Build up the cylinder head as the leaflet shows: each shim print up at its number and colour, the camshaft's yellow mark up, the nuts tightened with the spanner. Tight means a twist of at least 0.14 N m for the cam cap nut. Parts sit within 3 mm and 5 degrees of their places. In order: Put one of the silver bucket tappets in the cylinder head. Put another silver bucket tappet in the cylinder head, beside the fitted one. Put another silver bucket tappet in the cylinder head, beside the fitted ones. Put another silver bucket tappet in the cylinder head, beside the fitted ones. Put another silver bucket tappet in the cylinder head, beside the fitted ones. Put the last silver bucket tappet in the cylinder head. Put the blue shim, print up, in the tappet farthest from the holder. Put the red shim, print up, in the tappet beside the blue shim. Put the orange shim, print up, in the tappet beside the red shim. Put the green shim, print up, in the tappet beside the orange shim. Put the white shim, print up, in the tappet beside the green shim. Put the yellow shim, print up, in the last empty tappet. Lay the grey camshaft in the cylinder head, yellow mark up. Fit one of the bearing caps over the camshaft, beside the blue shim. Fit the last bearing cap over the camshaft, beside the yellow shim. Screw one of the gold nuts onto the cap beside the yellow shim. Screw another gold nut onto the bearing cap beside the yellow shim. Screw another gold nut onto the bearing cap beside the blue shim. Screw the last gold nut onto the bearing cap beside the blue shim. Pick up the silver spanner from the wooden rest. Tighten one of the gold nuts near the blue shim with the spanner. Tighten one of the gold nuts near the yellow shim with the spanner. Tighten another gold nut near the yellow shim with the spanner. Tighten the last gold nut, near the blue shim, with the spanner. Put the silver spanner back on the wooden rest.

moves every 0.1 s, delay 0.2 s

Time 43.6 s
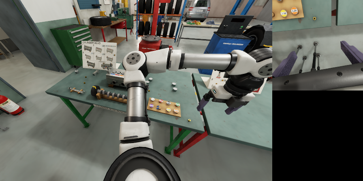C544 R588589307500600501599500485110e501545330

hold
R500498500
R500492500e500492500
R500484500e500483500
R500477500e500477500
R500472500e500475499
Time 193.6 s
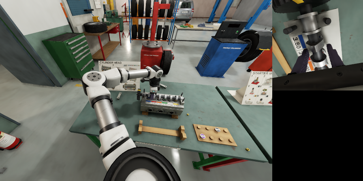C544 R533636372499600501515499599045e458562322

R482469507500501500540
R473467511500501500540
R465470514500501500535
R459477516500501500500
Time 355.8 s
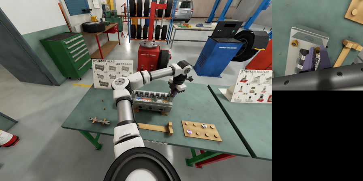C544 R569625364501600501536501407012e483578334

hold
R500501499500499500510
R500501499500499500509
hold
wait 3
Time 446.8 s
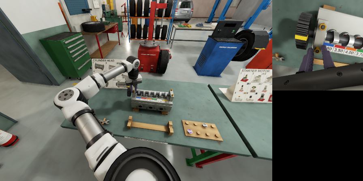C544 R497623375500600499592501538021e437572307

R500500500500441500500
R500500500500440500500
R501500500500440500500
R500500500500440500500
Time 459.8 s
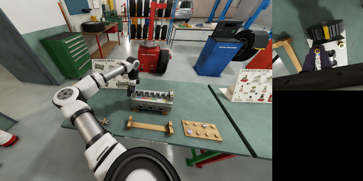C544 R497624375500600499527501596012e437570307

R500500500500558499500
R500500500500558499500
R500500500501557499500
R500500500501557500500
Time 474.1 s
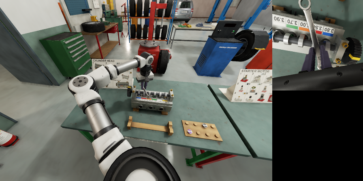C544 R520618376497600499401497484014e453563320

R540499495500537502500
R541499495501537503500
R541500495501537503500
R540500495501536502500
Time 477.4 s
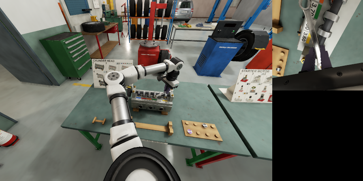C544 R559623371501600501457499590014e476569332

R496501509500519500500
R496500511500524500500
R497499511501524500500
R498499512501524500500
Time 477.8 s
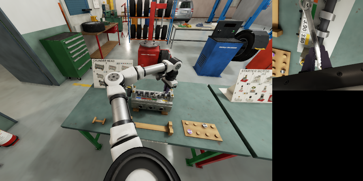C544 R559624373501600500470500595014e476570332

R499499512501525500500
R500500512501525500500
R501500512501525500500
R503500512501525500500
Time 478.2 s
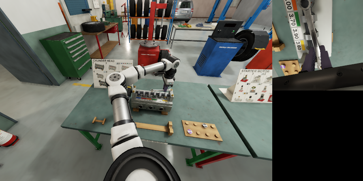C544 R558624378501600500510500600014e479570333

R503500511501524500500
R502500507501515500500
R501500503
R501500501501502500500
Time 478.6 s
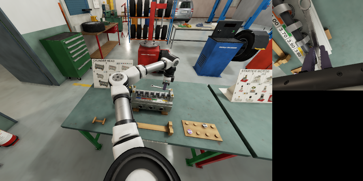C544 R559624383501600500542500591014e481571334

hold
hold
R500500499500497500500
R499499498500494500500
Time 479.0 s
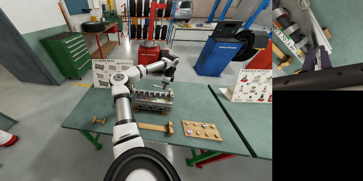C544 R559624383501600501544499590014e482571334

R499494498500494500500
R499489498
R500488496501497500500e498497499
R499490493501494500500
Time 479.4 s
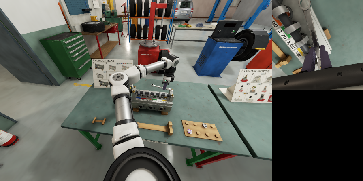C544 R559623382501600501539499592014e481570333

R499492486502488501500
R498493478503482501500
R498496469505476502500
R497499465506472502500
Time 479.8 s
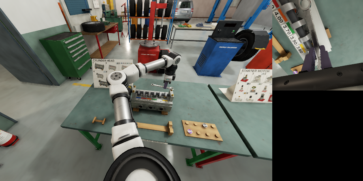C544 R558618379500600502530498596014e479568333

R497502466505472502500
R497504470504475502500
R498506478503482502500
R498506485502488502500
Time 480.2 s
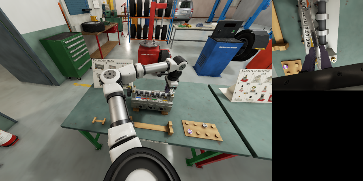C544 R557618364495599511489489599014e473563330

R499504493
R500501498500498500500
hold
hold
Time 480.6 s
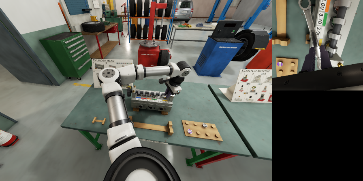C544 R556620359491599512474486596014e473562330

R500501499500499500500
R500503499500498500500
R500504499500498500500
R501504500500498500500
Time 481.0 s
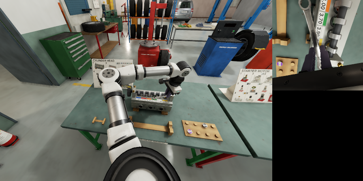C544 R556620359492599512473486595014e473563330

R500503501
hold
R498501502
R499501502499500501500
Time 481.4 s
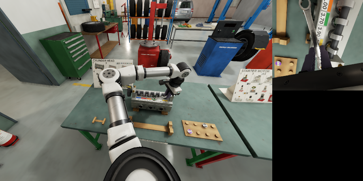C544 R556621359492599512471486595014e473563330

R499501501
hold
hold
R499500501499500499500
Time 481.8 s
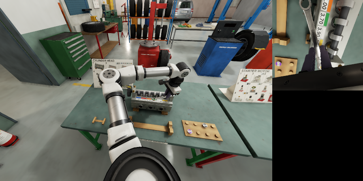C544 R556622359491599511471487595014e473563330

R499500501497500497500
R500501500494499496500
R500501500493499496500
R501502500494499496500
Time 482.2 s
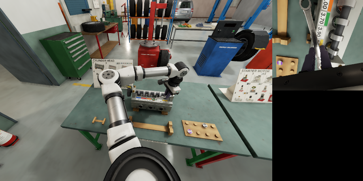C544 R556622359495600506471492595014e472565330

R501502500496499497500
R501502500
R500503501500502500500
R499502505500510500500
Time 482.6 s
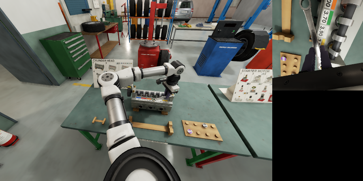C544 R556623359499600500470500596014e471568330

R498501509500519500500
R498500511500524500500
R499500512501524500500
R500499512501524500500
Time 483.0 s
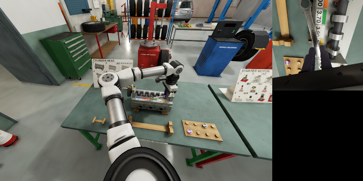C544 R556624362499600500493500600014e471569330

R501499512501525500500
R502499512500525500500
R503500511500524500500
R504500511500524500500
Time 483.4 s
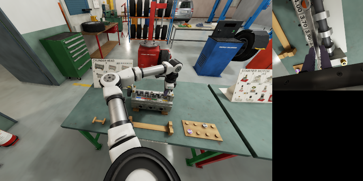C544 R556623366499600501524500597014e472569331

R504500511500523500500
R503500507501516500500
hold
hold
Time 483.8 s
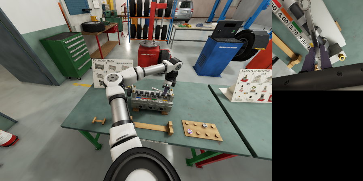C544 R557623371499600501555500583014e476570332

hold
R503500505500510499500
R505500508500518499500
R504500507500515500500
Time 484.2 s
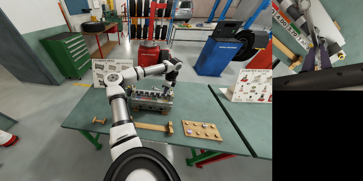C544 R558623371499600501560500580014e476570332

hold
R501500502
hold
hold
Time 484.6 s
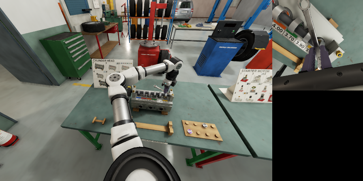C544 R559623373499600501569500572014e478571333

R499500500501498499500
R499499499501495499500
R499494499500495500500e499502500
R499489499e501497500
R498488499500496500500e498496499
R494490499501492500500e495495498
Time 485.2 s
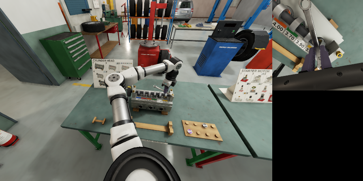C544 R559623372499600501566500575014e477571332

R488492498501484500500e489496496
R483494497501477500500e485494494
R478496497501470500500
R475498496502467500500
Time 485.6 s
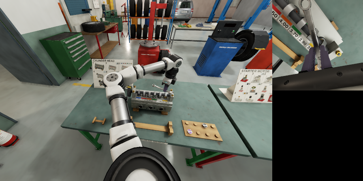C544 R555618372499600502552499585014e473569331

R474500495502465500500
R474500495501465501500
R474500495501464501500
R473499495501464501500
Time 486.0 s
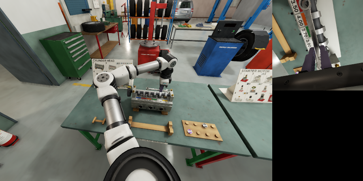C544 R546618370498600504513496599014e466567328

R473499495501465502500
R473500495501465502500e484497490
R474500496501464502500
R474500495501464502500
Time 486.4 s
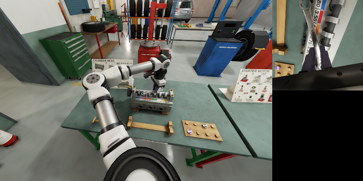C544 R534617368494600504457494590014e456564322

R473499495501465503500
R474499494501465503500
R474499494500464502500
R474500494500464502500
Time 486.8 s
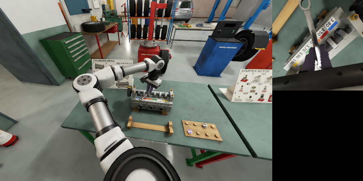C544 R523618366490599502418491557014e450562317

R474500495499465502500
R475500494499465502500
R476502495499467502500
R478504495499470502500e488501489
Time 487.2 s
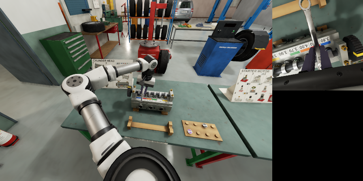C544 R512618364488599495401489509014e444559312

R484506496499478502500
R490506497500485501500
R495504499500493501500
hold
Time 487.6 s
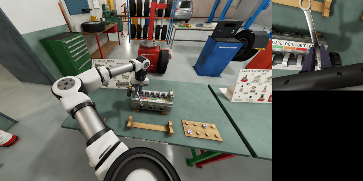C544 R504620362489599490405486472014e441560309

R500500500500500500500
hold
hold
R500501500501501499500
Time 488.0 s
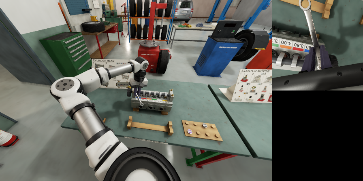C544 R503620362489599490406486468014e441560308

R499502500501503499500
R499503500
R499503500
R499503500
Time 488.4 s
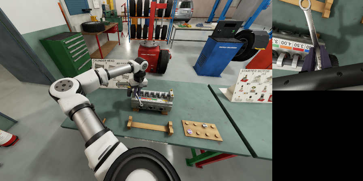C544 R503621362489599491406487470014e440560308

R498501499
R498501499
R498501499500500500500
hold
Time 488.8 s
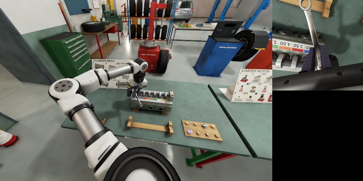C544 R502622362489599491405487470014e439561308

hold
R499500499501500499500
R499500499502500497500
R500501499503499494500
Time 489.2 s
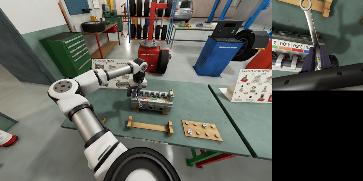C544 R502622362490599492405488471014e439561307

R500501500504499493500
R499502500504499494500
R499502500503499496500
R500502500
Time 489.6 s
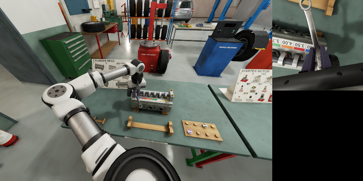C544 R502623362499600498404498470014e434564303

R499502500500501500500
R495502499499510500500
R491501498500519500500
R489500498500523500500
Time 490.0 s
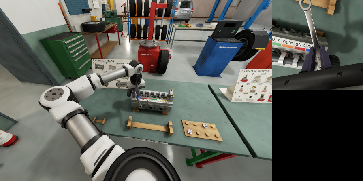C544 R502623362500600499404500472014e433564302

R488500498500524500500
R488500500500524500500
R488500501500524500500
R489500502500524500500
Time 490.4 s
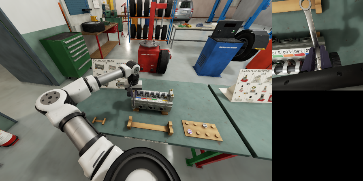C544 R497624361500600499400500510014e431567298

R489500503500524500500
R489500504500524500500
R490500504500523500500
R493500503500515500500
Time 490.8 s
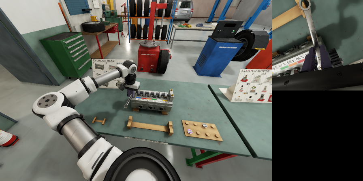C544 R492624362500600498410500543014e429568297

hold
hold
hold
R501500500500497500500
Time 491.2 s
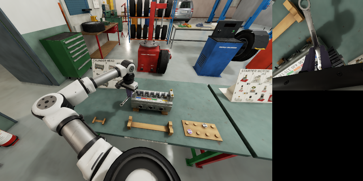C544 R490623363500600498416501554014e429568297

R502499499500494500500
R502494499500495501500
R500489499
R496486497500503500500
R489488494500507499500
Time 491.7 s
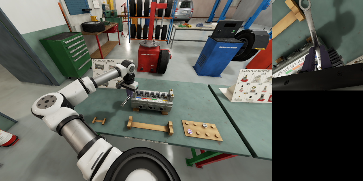C544 R491622363499600498413500549014e429567297

R478495489500514499500
R468503484500521500500
R462516481500526500500
R459528479500527499500
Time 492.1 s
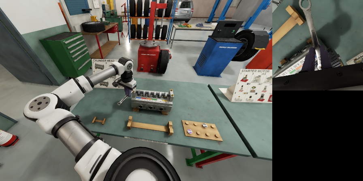C544 R486618360500600499419500558014e426566292

R458535479500527499500
R458535479500528500500
R459535479500528500500
R459536479500527500500
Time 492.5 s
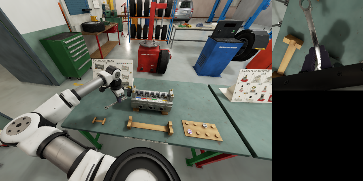C544 R469628352500600499446501584014e418574277

R459536479500527499500e493523463
R460535480501527499500e495519464
R461535481501526500500e497516467
R464534482500524501500
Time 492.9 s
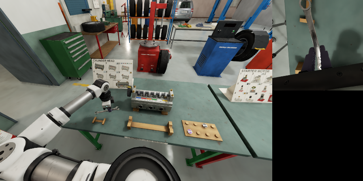C544 R450646343501600499488501599014e414585257

R473530486500519500500
R482526491500512500500
R491520496500506500500
R497514498
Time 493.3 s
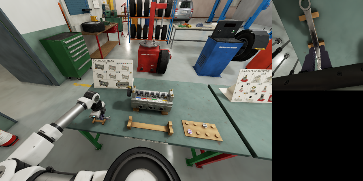C544 R437659336500600499519500598014e413590249

R500508500
R500504500
R500502500
hold
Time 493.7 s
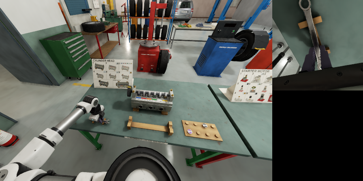C544 R435664336500600499522501598014e414591248

hold
hold
R501501500500500500512
hold
hold
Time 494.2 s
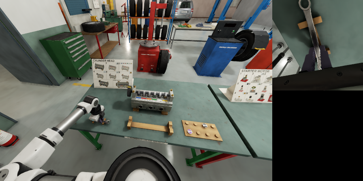C544 R435665336500600499522501598014e414591248

R500500500
hold
hold
hold
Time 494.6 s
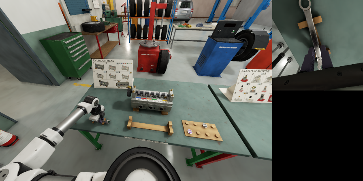C544 R435665336500600499522501597026e414591248

hold
R500494500
R500487500
R500479500
R500473499
